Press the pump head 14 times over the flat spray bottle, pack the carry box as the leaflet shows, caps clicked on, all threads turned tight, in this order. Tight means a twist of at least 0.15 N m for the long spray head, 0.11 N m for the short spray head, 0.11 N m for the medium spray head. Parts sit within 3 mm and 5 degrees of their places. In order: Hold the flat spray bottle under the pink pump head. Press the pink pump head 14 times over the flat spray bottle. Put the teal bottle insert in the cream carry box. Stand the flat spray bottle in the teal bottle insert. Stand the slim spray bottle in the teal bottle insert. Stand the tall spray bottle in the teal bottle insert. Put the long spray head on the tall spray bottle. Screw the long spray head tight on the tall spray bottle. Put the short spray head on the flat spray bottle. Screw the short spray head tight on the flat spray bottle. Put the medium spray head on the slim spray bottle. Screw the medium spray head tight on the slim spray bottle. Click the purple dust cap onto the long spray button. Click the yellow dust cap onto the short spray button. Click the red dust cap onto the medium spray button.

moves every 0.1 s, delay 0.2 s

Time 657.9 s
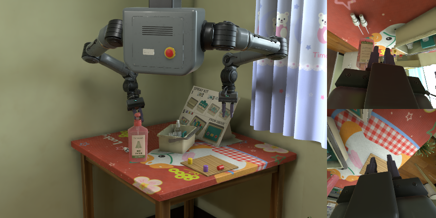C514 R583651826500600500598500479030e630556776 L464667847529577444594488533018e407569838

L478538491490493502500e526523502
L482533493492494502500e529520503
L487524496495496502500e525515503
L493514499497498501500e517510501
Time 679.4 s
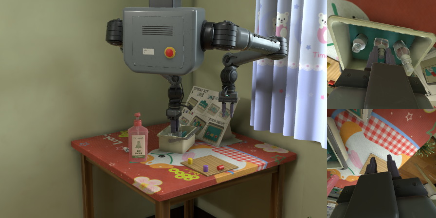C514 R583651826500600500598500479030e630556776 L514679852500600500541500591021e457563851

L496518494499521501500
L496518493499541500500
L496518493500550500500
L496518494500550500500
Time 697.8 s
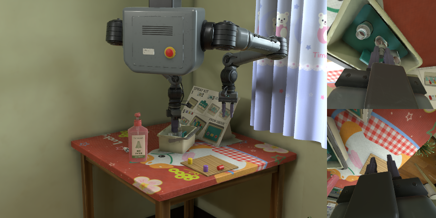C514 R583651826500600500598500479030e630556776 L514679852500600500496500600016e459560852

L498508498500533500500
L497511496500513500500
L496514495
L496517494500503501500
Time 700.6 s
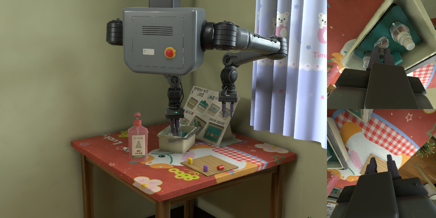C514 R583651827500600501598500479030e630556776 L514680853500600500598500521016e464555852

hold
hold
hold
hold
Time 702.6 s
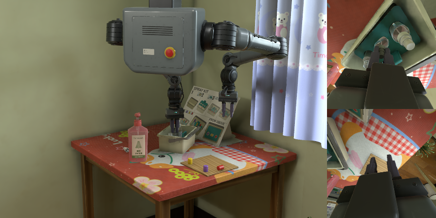C514 R583651827500600501598500479030e630556776 L514680853500600501598499521016e464555852

hold
hold
hold
L496513495
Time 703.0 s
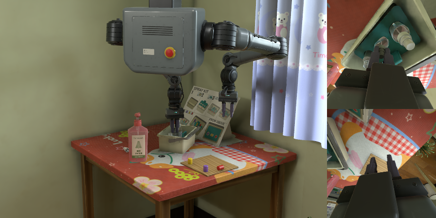C514 R583651827500600501598500479030e630556776 L514680853500600501598499521016e464555852

L498509496
L499504498
L500501499
L500500499499496500500
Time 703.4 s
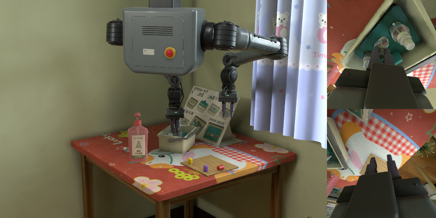C514 R583651826500600500598500479030e630556776 L514680853500600501598500521016e464555852

L500500500499492500500
L500500501500491500500
L500500500500490500500
L500500500500490500500
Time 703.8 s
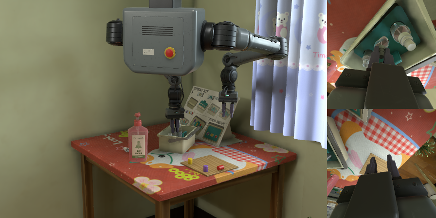C514 R583650826500600500598500479030e630556776 L515679852500600500596500528016e463556852

L500500500500491500500
L500500500500494500500
hold
hold
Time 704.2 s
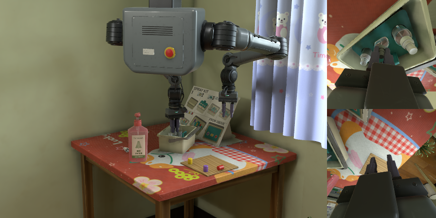C514 R583651826500600500598500479030e630556776 L514679852500600500591500541016e462557852

hold
hold
hold
hold
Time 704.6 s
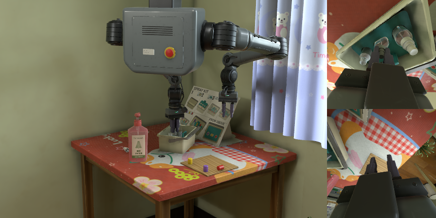C514 R583651826500600500598500479030e630556776 L514679852500600500591500542016e462557852

hold
hold
hold
hold
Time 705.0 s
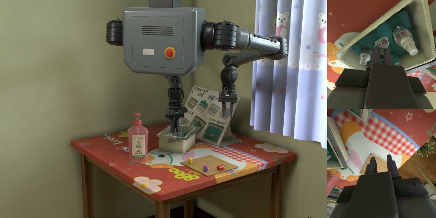C514 R583651826500600500598500479030e630556776 L514679852500600500591500542016e462557852

hold
hold
hold
hold
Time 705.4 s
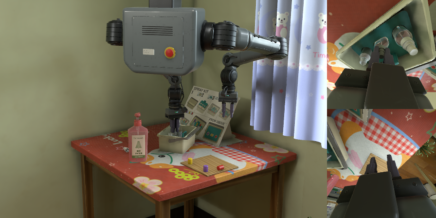C514 R583651826500600500598500479030e630556776 L514679852500600500591500542016e462557852

hold
hold
hold
hold
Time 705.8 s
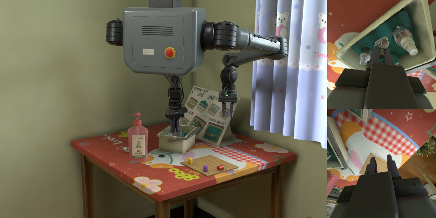C514 R583651826500600500598500479030e630556776 L514679852500600500591500542016e462557852

hold
hold
hold
hold
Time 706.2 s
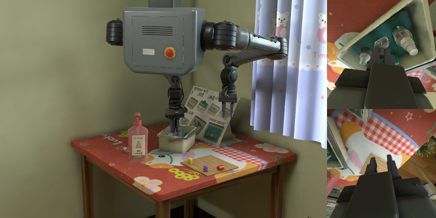C514 R583651826500600500598500479030e630556776 L514679852500600500591500542016e462557852

hold
hold
hold
hold
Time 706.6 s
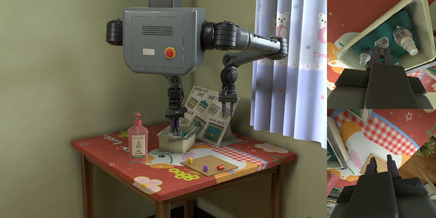C514 R583651826500600500598500479030e630556776 L514679852500600500591500542016e462557852

hold
hold
hold
hold
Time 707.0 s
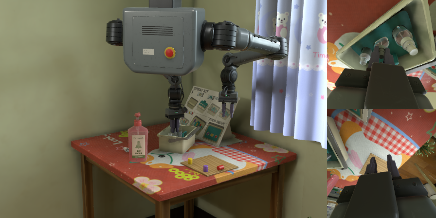C514 R583651826500600500598500479030e630556776 L514679852500600500591500542016e462557852

hold
hold
hold
hold
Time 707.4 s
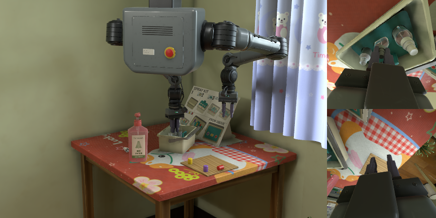C514 R583651826500600500598500479030e630556776 L514679852500600500591500542016e462557852

hold
hold
hold
hold
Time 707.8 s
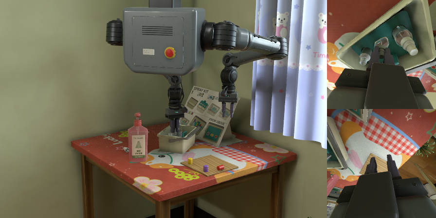C514 R583651826500600500598500479030e630556776 L514679852500600500591500542016e462557852

hold
hold
hold
hold
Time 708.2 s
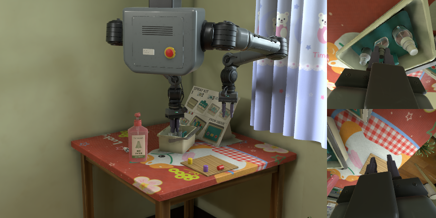C514 R583651826500600500598500479030e630556776 L514679852500600500591500542016e462557852

hold
hold
hold
hold
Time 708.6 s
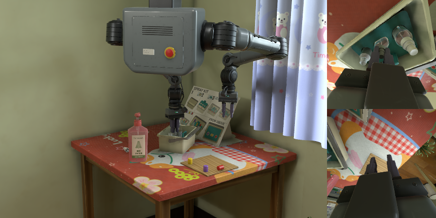C514 R583651826500600500598500479030e630556776 L514679852500600500591500542016e462557852

hold
hold
hold
hold
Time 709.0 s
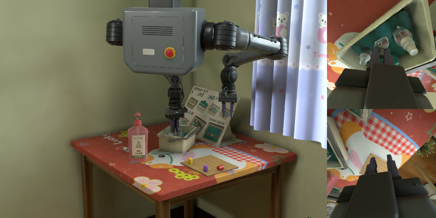C514 R583651826500600500598500479030e630556776 L514679852500600500591500542016e462557852

hold
hold
hold
hold
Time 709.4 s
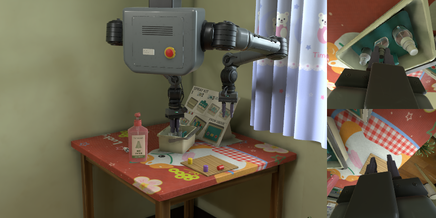C514 R583651826500600500598500479030e630556776 L514679852500600500591500542016e462557852

hold
hold
L500500501500500500516
hold
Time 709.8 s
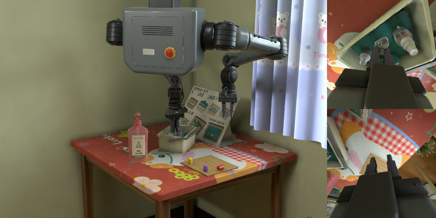C514 R583651826500600500598500479030e630556776 L514679852500600500591500542016e462557852

L500500500
hold
hold
hold
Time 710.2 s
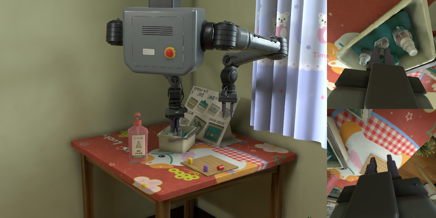C514 R583651826500600500598500479030e630556776 L514679853500600500591500542024e462557852

L500495500
L500479500
L500470501500493500512
L500480501500473500500
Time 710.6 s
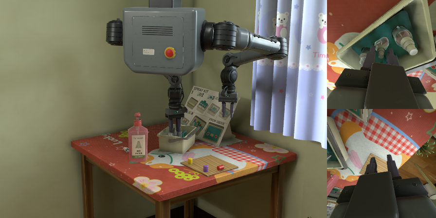C514 R583651826500600500598500479030e630556776 L514678852500600500591500542032e461554853

L500495499500455501500
L500501498500448501500
L501501500500447500500
L500500501500447500500
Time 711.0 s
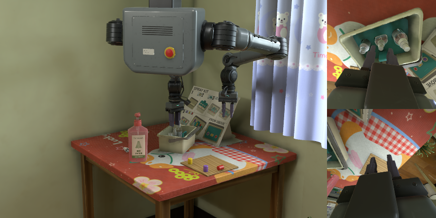C514 R583651826500600500598500479030e630556776 L514670853500600500569500572032e457554854

L499500500500447500500
L500500500501447500500
L500501500501447500500
L500501500500447500500
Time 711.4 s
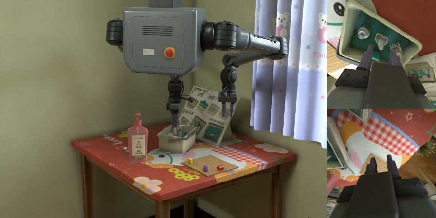C514 R583651826500600500598500479030e630556776 L514670853500600500485500599044e452563852

L500500500500447500500
L500500500500447500500
L500500500500447500500e497510496
L500500500500447501500
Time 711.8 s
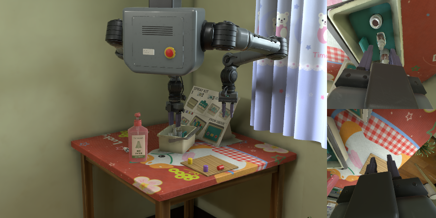C514 R583651826500600500598500479030e630556776 L515670853500600500418500557044e449569850

L501500500500447500500
L500501499500447500500
L499500500500447501500
L500500500500447500500e500503499
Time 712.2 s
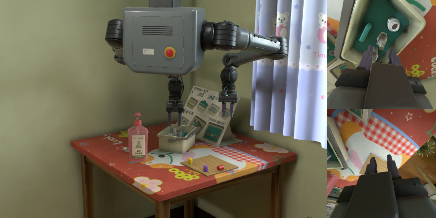C514 R583651826500600500598500479030e630556776 L515671852500600500402500479044e447574847

L501500500500448500500
L500500501500447500500e500500500
L500500499500447500500e500500500
L500500500500447501500e501498501
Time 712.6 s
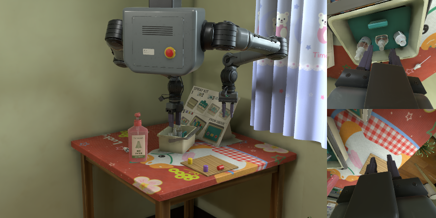C514 R583651826500600500598500479030e630556776 L515670853500600500439500421044e447576847

L500500500500447501500e501500500
L500500500500447500500e500498501
L500500500500447500500
L500500500500447500500e500500500
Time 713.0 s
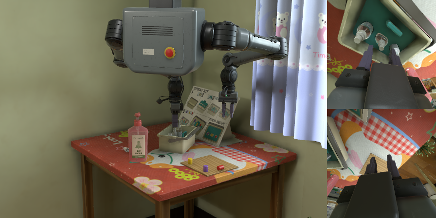C514 R583651826500600500598500479030e630556776 L515670853500600500526500403044e447575847

L500500499500447500500e500499500
L500499501500447500500
L495500499498452500500
L479501494493468499500
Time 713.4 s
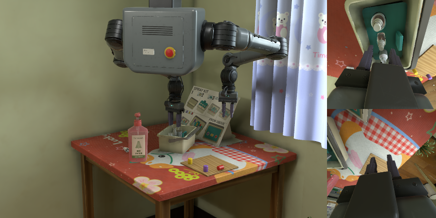C514 R583651826500600500598500479030e630555776 L515670853500600500588500452044e446577846

L465500491489483496500
L459499490487489495500
L460499489486490495500
L462499489486490495500e459494491
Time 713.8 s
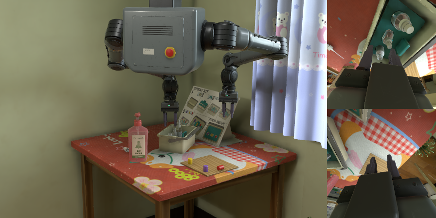C514 R583651826500600500598500479030e630556776 L504670850505599488600494495044e431579843

L461499489486490496500
L460499490486490497500
L461499490485490497500
L461498490485490498500
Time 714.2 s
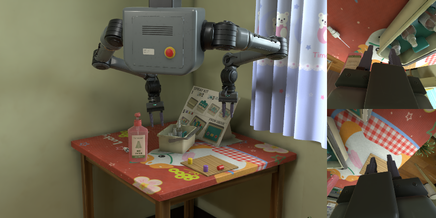C514 R583651826500600500598500479030e630556776 L487670845515594469599489512044e413576838

L460500489485491498500
L461504490485491498500
L461510490485491499500
L462520490485492500500e501503500
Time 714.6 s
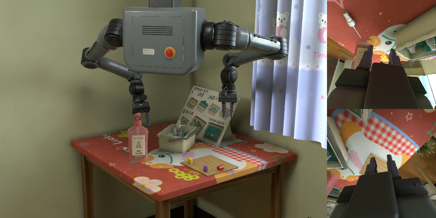C514 R583651826500600500598500479030e630556776 L469670840524584452595490529044e403575833

L466528491486493500500e512506505
L473529494489494500500e520510507
L479526495492496500500e522512506
L486518497495498500500e519510505
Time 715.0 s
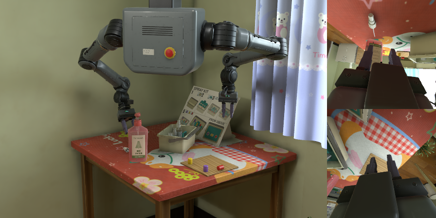C514 R583651826500600500598500479030e630556776 L455678837530573439591496541044e405576833

L492511498497499501500e514507504
L496506500498499501500e508502502
L498503500e503500502
L498501500500500500500
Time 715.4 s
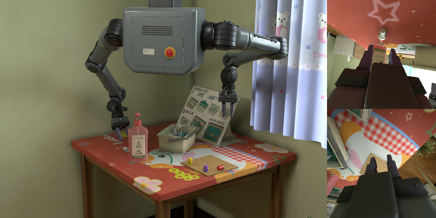C514 R583651826500600500598500479030e630556776 L448686835533567434589500545044e413581835

hold
hold
hold
hold
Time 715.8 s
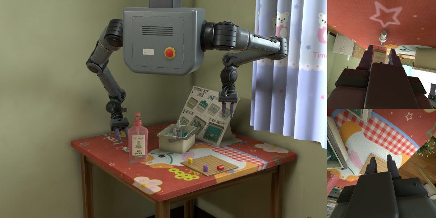C514 R583651826500600500598500479030e630556776 L447687835534567434589500546044e414581836

hold
L503508495500498500500
L505517491500496500500
L505519490500497500500
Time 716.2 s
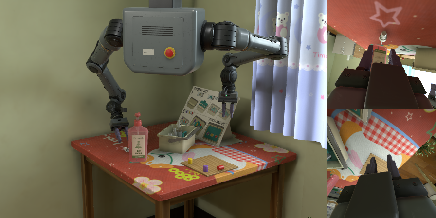C514 R583651826500600500598500479030e630556776 L448687835534567434589500546044e414581835

L505516492
L504514494
L503513495
L502508496
